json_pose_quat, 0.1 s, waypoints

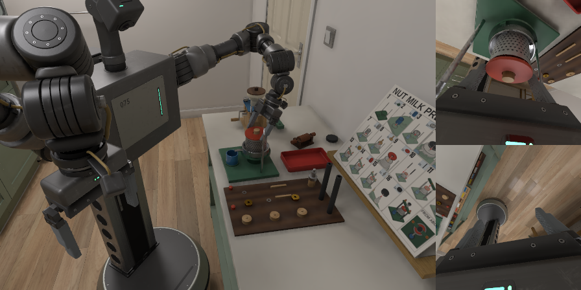R 422 -387 398, 0 0 -100, 0 -100 0, 110. L 362 351 155, -26 -39 -88, 83 -56 0, 91. Base. Camera 752 -565 768, -44 70 -56, 86 52 -2
{"right": {"position": [0.422, -0.387, 0.398], "rotation": [0.000, 1.000, 0.000, 0.000], "gripper": 0.110}, "left": {"position": [0.362, 0.351, 0.155], "rotation": [0.115, 0.856, 0.457, -0.214], "gripper": 0.091}, "base": [0.000, 0.000, 0.000]}

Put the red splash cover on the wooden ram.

{"right": {"position": [0.422, -0.388, 0.398]}, "left": {"position": [0.365, 0.352, 0.155], "rotation": [0.116, 0.856, 0.457, -0.214], "gripper": 0.086}, "base": [0.000, 0.000, -0.001]}
